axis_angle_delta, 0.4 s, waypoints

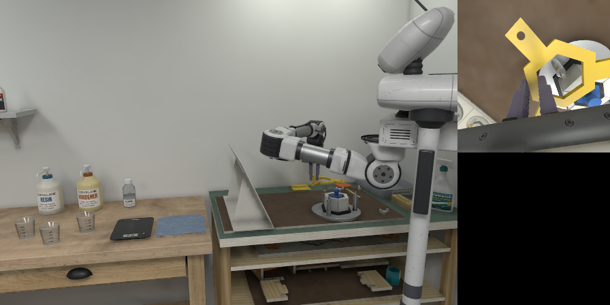R 553 -303 967, 1 0 -100, -97 -25 -1, 15. Base. Camera 89 1214 1416, 50 -84 -21, -86 -51 -3

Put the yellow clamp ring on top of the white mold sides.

position: -7.2 6.0 -0.8; rotation: 0.04 0.10 0.99 7.8; gripper: 1.0
base: 0.0 0.0 0.0
